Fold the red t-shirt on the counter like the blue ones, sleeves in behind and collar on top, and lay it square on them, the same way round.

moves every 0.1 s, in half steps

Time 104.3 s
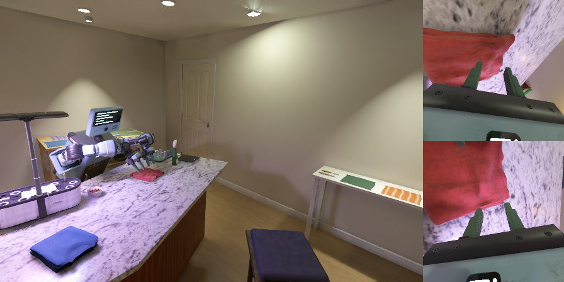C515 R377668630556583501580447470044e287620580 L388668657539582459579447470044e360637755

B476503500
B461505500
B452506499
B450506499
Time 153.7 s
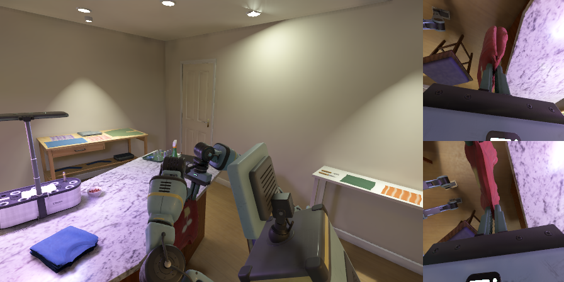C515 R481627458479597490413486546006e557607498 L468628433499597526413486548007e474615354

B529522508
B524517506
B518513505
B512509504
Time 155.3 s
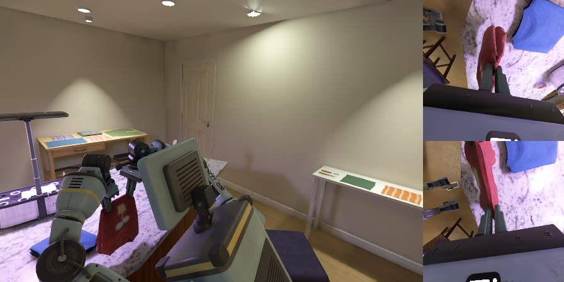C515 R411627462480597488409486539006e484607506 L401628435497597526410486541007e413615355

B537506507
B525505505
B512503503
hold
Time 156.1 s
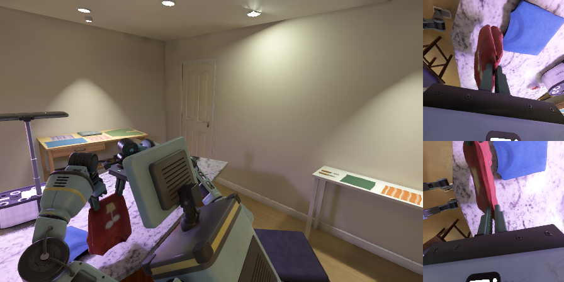C515 R402627462480597488408486538006e471607508 L392627436496597526409486540007e402615356

hold
hold
hold
hold
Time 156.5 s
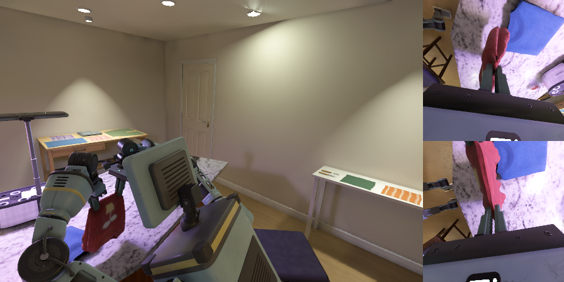C515 R402627462480597488408486538006e471607508 L392627435496597526409486540007e402615356

hold
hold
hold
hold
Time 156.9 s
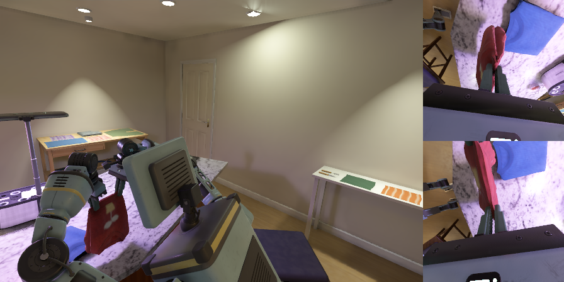C515 R402627462480597488408486538006e471607508 L391627435496597526409486540007e402615356

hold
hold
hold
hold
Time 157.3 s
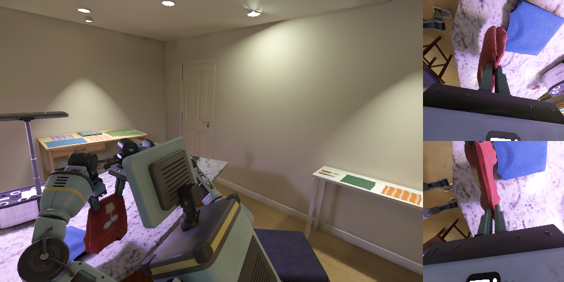C515 R402627462480597488408486538006e471607508 L391627435496597526409486540007e402615356

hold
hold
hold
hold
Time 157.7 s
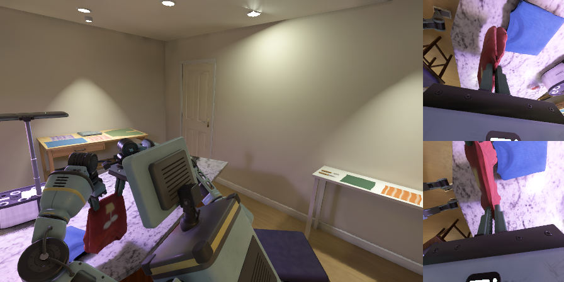C515 R402627462480597488408486538006e471607508 L391627435496597526409486540007e402615356

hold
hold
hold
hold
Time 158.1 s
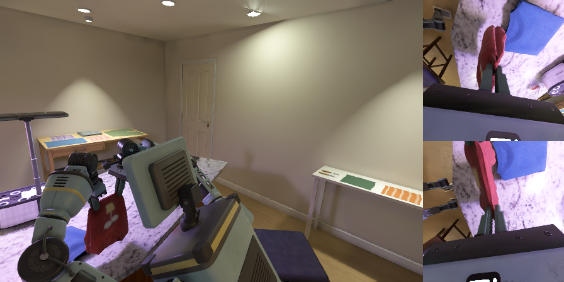C515 R402627462480597488408486538006e471607508 L391627435496597526409486540007e402615356

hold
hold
R502500500 L502500500
R504500502 L504500502 B501501500
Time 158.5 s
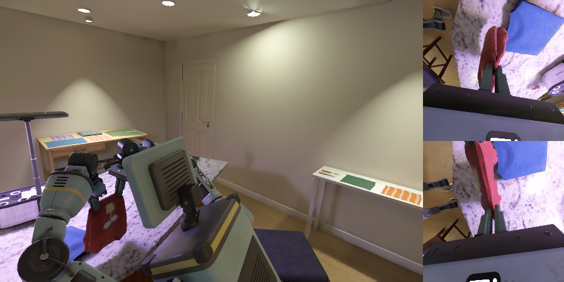C515 R402627462480597488408486538006e471607508 L392627435496597526409486540007e402615356

R508500501 L508500501 B503502500
R510500501 L510500501 B505503500
R510500501 L510500501 B506503500
R512500503 L512500503 B506504500
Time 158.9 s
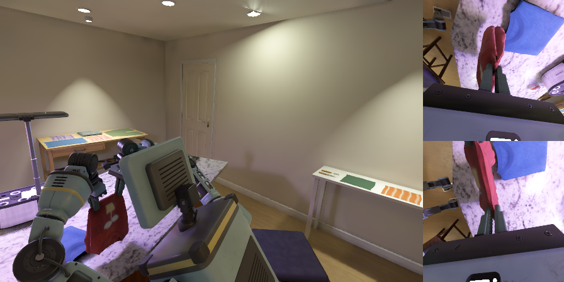C515 R402627462480597488408486538006e470607509 L391628435496597526409486540007e400615355

R516500502 L516500502 B507504500
R520498502 L520498502 B509505499
R521500504 L520500502 B510506499
R521502504 L521502504 B510506500
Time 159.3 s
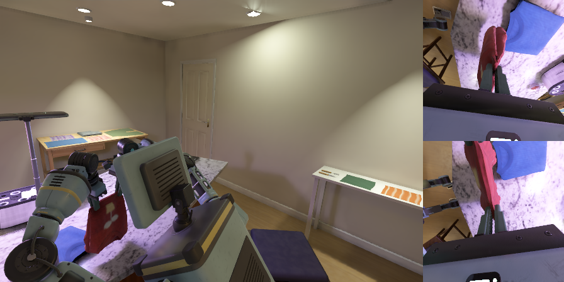C515 R402627462480597488409486538006e468607512 L391628436496597526409486540007e396614355

R524500501 L525500503 B511506500
R528498503 L528498503 B512507500
R527500505 L528500503 B512508499
R527500503 L527500503 B513508499
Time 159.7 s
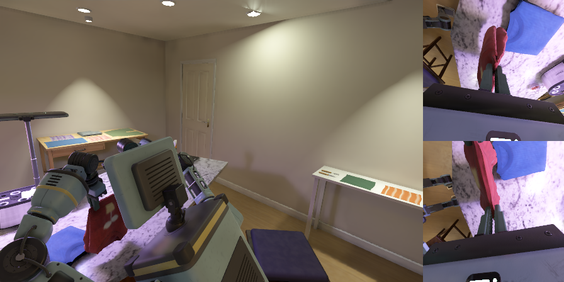C515 R402627462480597488409486538006e466607514 L391627435496597526409486540007e390614355

R528500503500498500500 L528500503 B514508500
R531500505 L531500505 B514508500
R531500505 L531500505e506490499 B514508500
R531498505 L530500503500498500500 B514508499
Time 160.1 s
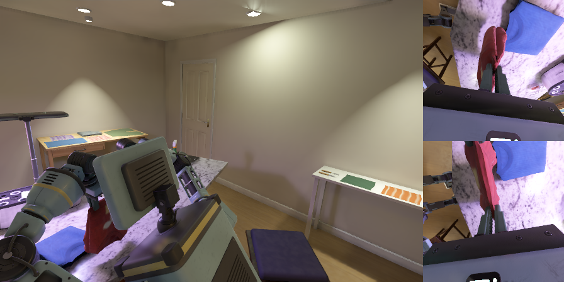C515 R401627462480597488408486537006e463607517 L391627435496597526409486540007e384612354

R530500503 L530500503 B514508499
R531500505 L531500505 B514509500
R531500505 L531498505 B514509500
R530500503e523496511 L530498503 B513508499
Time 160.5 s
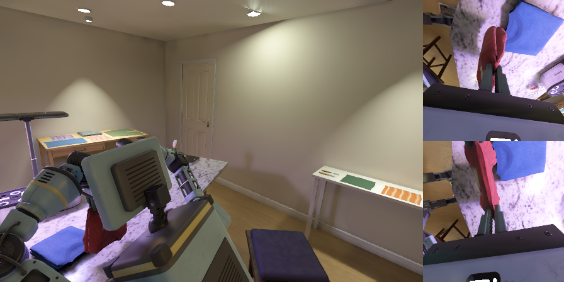C515 R401627462480597488408486538006e460607519 L391627435496597526409486539007e378611354

R528500503 L531500505 B513507499
R529498505 L531500505 B513507500
R527500505 L527500505 B512507500
R525500503 L523500504 B512507500
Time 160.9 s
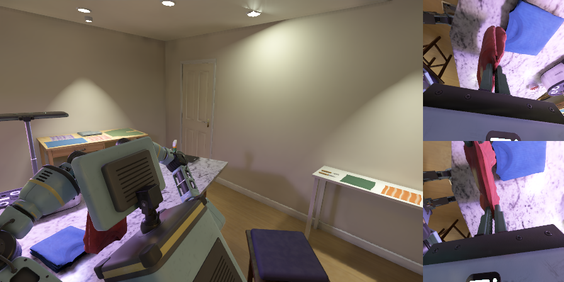C515 R401627462480597488408486538006e458607521 L391627436496597525409486539007e372609355

R524500501 L524500501 B511507500
R523500504 L522500502 B510506500
R521500504 L521500504 B509505499
R518498502 L519498504 B508505499
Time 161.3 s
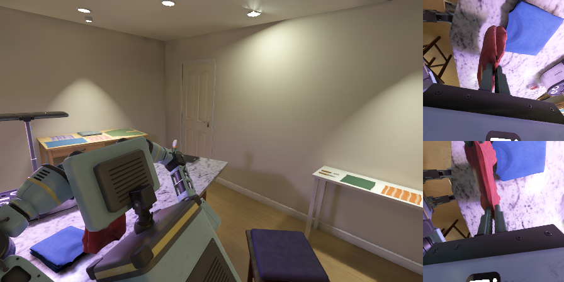C515 R401627462480597488409486538006e456608522 L390627436496597526409486540007e368608356

R516500502 L516500502e506490499 B507504500
R512500501 L514500500 B506504500
R510500503 L510500501 B505503500
R508500501 L508500501 B504502500
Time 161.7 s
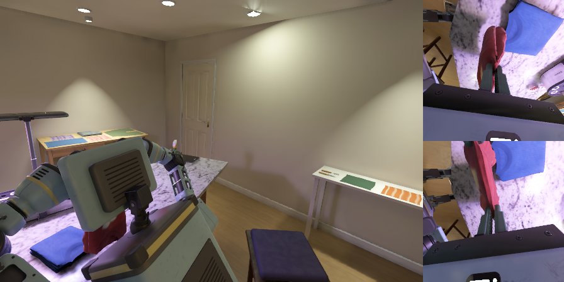C515 R400627462480597488409486538006e455608523 L390628435496597526409486539007e366607356

R506500501500498500500 L506498501 B503501500
hold
R502500500
hold
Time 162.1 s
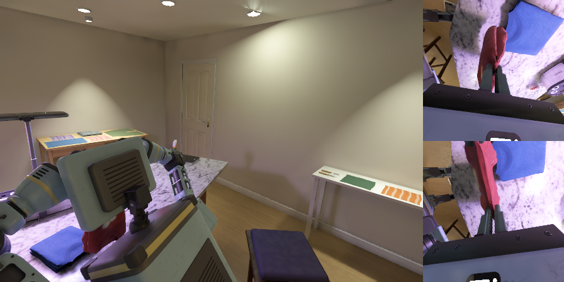C515 R400627462480597487408486537006e454608523 L390627435496597526409486540007e365607356

hold
hold
hold
R497500492 L497500492
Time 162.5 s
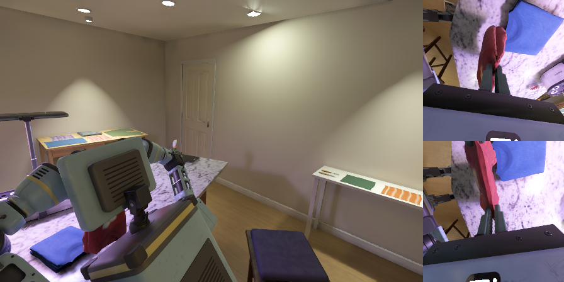C515 R400627462480597487408486537006e454608523 L390627435496597526409486540007e365607356

R494500483500500498500e479504492 L494502483500500498500
R489502475e467508490 L489502475
R487502471500502498500e468502485 L487502471500500498500
R489502469498502498500e474494481 L487502469498500498500
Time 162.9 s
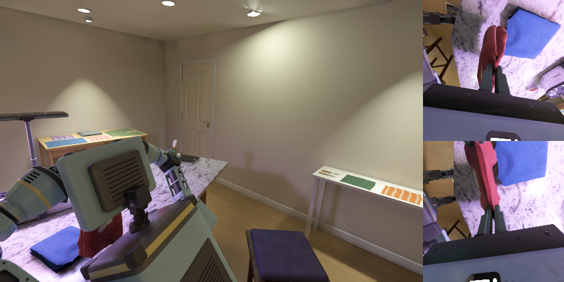C515 R398627457481597487408487538006e448608521 L388628431497597526409487540007e363608352

R488502467498500498500e477490478 L488502465498502496500
R486502465498500496500 L486502465
R486500465 L484502466500500498500
R486502467500502498500 L486502467500500496500
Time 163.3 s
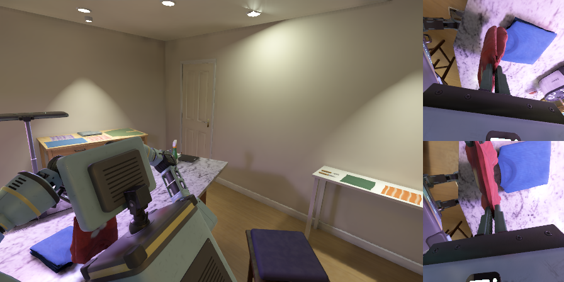C515 R395628449484598486408490538006e443607516 L384628422500597525409490540007e361611345

R489502471500502498500 L489502469
R491500475 L491502475498500498500
R492500481 L492502483
R497500490 L495500491
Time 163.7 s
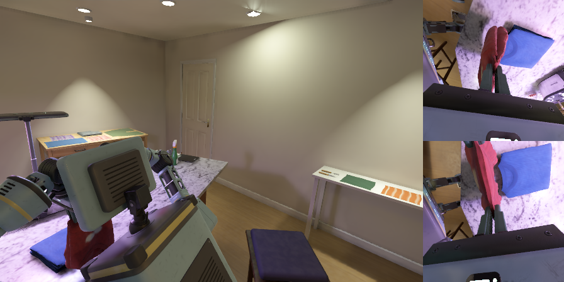C515 R393628444484598486408491539006e439605512 L382629417501597524409491540007e360613340

R500500498 L500500496
hold
hold
R500500500500500498500
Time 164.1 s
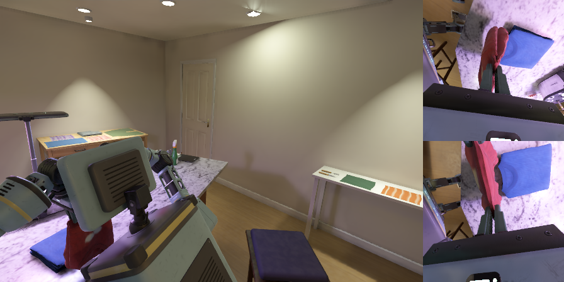C515 R393628444484598486408491539006e439605512 L383629417501597524409491540007e360613340

hold
hold
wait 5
R496504502 L494502503
R491506505 L489506505
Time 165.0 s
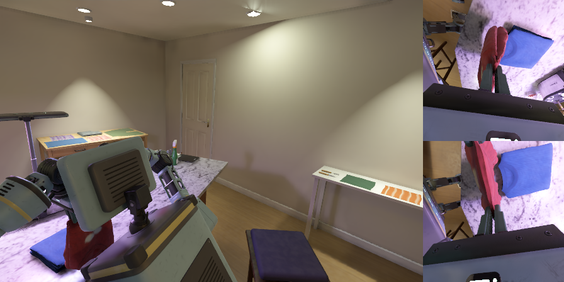C515 R393628444485598486408491539006e439605511 L382629418501597524409491540007e360613340

R485510506 L485510506500500498500
R481510506498500498500 L481512508
R479512508 L479512508500502498500
R479512510500502500500 L477512509e498504500
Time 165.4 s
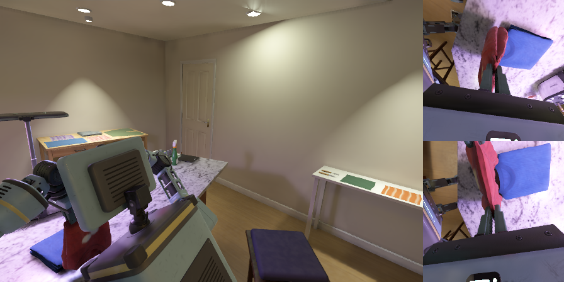C515 R388631446486598485408493539006e437607512 L378632419503597524409493541007e359616341

R477512511500502500500 L477510509e498504502
R477510509500500498500 L477508509500500500500e497506506
R477508509500500498500 L475510511
R477506511 L475508511498500498500
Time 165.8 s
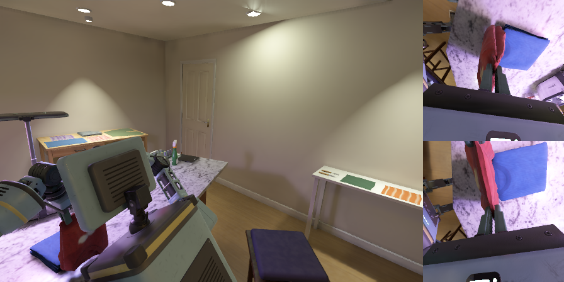C515 R383633448486598485409493540006e435609512 L372634422503597523409493542007e358617342

R475506511 L475506511
R473506511500500498500e494504497 L473504511
R471506511e493502495 L471506511
R471504511 L471506511500500498500
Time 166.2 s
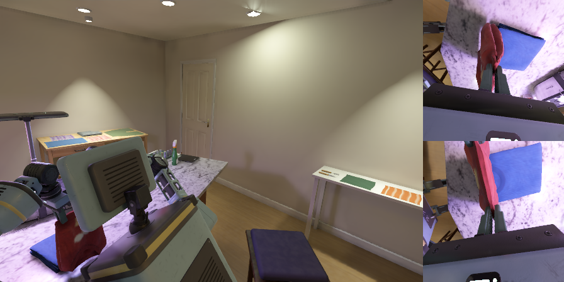C515 R377634450487598485408494540006e433610511 L366635424504597523409494542007e357619344

R471504513500502498500 L471506511
R471506513 L471506511
R471506511498500500500 L471506511
R473506511498500500500 L471506511500502498500
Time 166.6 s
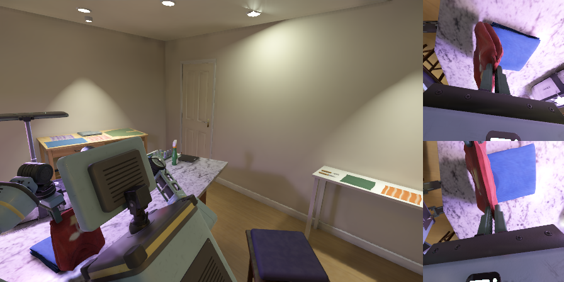C515 R371635453488598484409495540006e430612509 L360636427505597522409495542007e357620347

R473508511500500498500 L471506511
R473508511 L473508511500500498500
R473510511500500498500 L473510511
R475512511 L473512511498500498500
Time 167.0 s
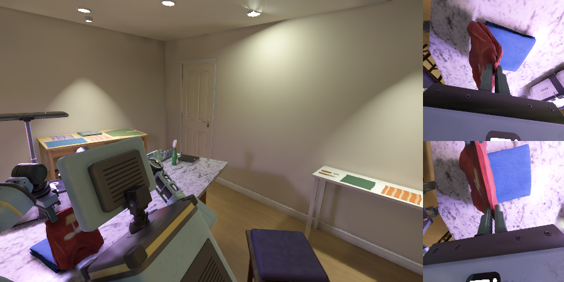C515 R365637456490598484409497540006e427614508 L354638429507597522409497542007e356622349

R475514511500502498500 L475514511e499504512
R475516513498502498500 L475516511e499502510
R475520511498500498500 L475518509500500498500e499506506
R475522509500500498500 L475522511
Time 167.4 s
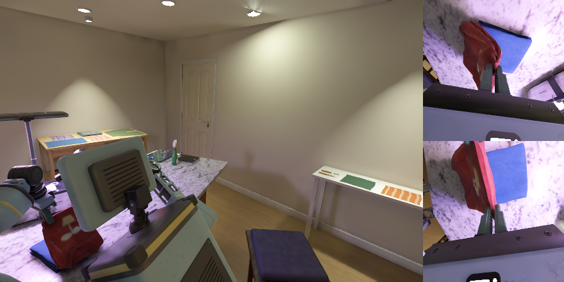C515 R359641458491598483409499541006e425616506 L348642432508597521410499543007e356623352

R475522509500500498500 L473524511500500498500
R475522511500500498500 L475522511500500498500
R477524511 L477522509498500498500
R477524511498500498500 L477524509498502498500
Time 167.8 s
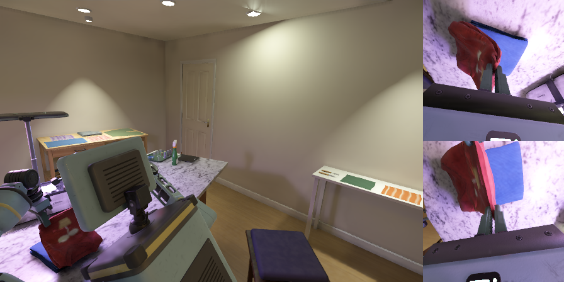C515 R354646460492598483409500541006e422619505 L343647434510597520410501543007e355626355

R477524511498500496500 L477524509500500496500
R479524508 L477524509500500496500
R481522508500502498500 L479524508
R481524508 L481524508498500498500
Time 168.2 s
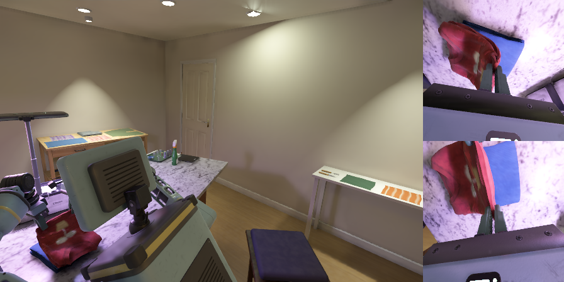C515 R349652462495598482409503542006e419622503 L338653436512597519410503543007e355629358

R481524508500500496500 L481524508
R481524508498500496500 L481524508500500496500
R481526508498500496500 L481526508500500496500
R481528508500500496500 L481526508498500496500
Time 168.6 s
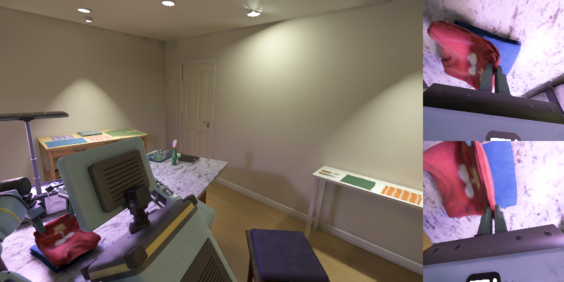C515 R345657464497598480409506542006e416626501 L333658438515597518410506543007e354632361

R481526508500500496500 L481528508498500496500
R481528508498500496500 L481528506498500496500
R483528508498500496500 L483526506498500496500
R485526508500500496500 L485526508
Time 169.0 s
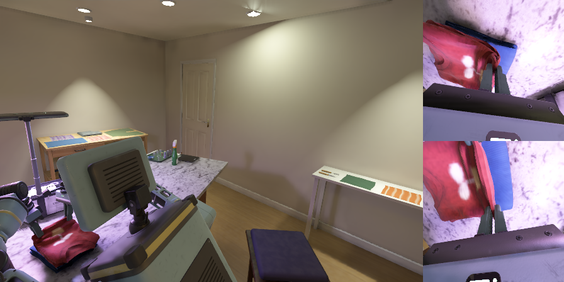C515 R341664466500598479410509542006e413629498 L330664440518597517410509543007e355635366

R487522506500500496500 L485524506500500496500
R486520504 L486522504500500496500
R489518505498500498500 L490518503
R492516505 L492514503498500498500
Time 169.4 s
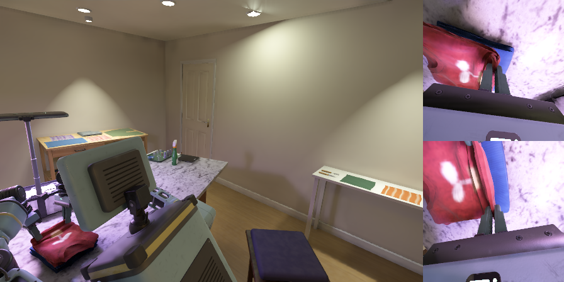C515 R338668467502597478410512541006e410632495 L327669441520597516410511543007e355637369

R496508502500500498500 L494508503
hold
hold
hold
R500500500
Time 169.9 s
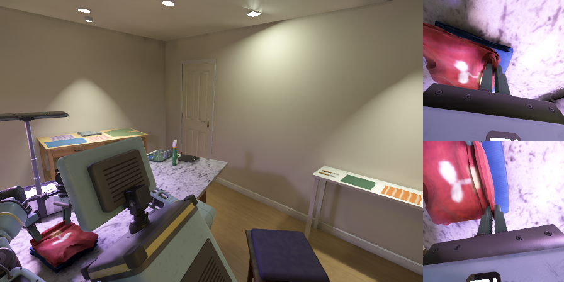C515 R338669467503598478410512541006e410633495 L326669441521597516411512543007e356638370

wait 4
R498500504 L498500502
R495500507 L495500507
R491500511500500498500 L493500511
R491502513 L491502511500498498500
